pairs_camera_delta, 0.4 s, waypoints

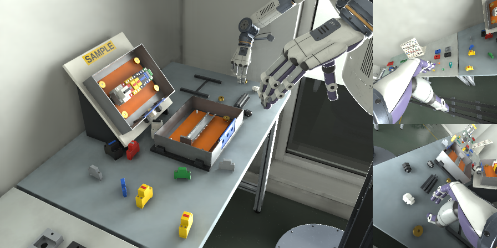R 251 -203 1616, -1 81 58, -34 55 -77, 33, tips 15 23 124, 24 71 125, 6 70 125, -10 40 66, -21 39 60. L 192 -50 621, 0 81 59, 100 -2 3, 96, tips 15 12 123, 21 -106 124, 4 -106 125, -13 -107 122, -28 -104 102. Base. Camera 837, 0 -81 -59

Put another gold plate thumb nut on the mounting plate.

R: position x=+19 y=-21 z=+55 rotation rx=+0.6 ry=-9.1 rz=-6.4 thumb thumb_x=+0 thumb_y=+0 thumb_z=+0 index index_x=-1 index_y=+0 index_z=+0 middle middle_x=+0 middle_y=+0 middle_z=+0 little little_x=+0 little_y=+0 little_z=+0 | L: position x=+0 y=+0 z=+0
